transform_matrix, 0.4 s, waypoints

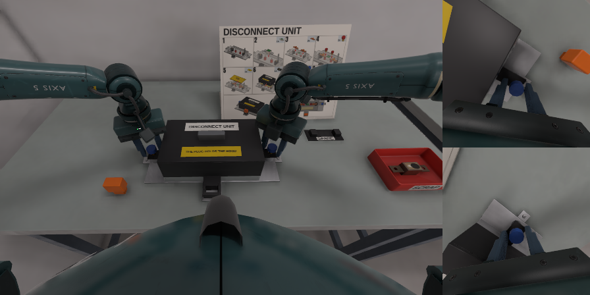R 447 -146 48, -1 -1 -100, -59 -81 1, 36. L 442 198 47, 0 1 -100, -33 95 1, 36. Base. Head 0 50. Camera 106 0 458, 64 0 -77, 0 -100 0
right matrix: 0.806 -0.592 -0.006 0.447 -0.593 -0.806 -0.005 -0.146 -0.001 0.007 -1.000 0.048; gripper: 0.036
left matrix: -0.946 -0.325 -0.005 0.442 -0.325 0.946 0.008 0.198 0.002 0.009 -1.000 0.047; gripper: 0.036
base: 0.000 0.000 0.000
head: -0.001 0.873

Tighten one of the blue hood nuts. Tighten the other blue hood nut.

right matrix: 0.951 0.309 -0.008 0.446 0.309 -0.951 -0.003 -0.146 -0.008 0.000 -1.000 0.048
left matrix: -0.279 -0.960 -0.003 0.442 -0.960 0.279 0.014 0.198 -0.012 0.007 -1.000 0.048
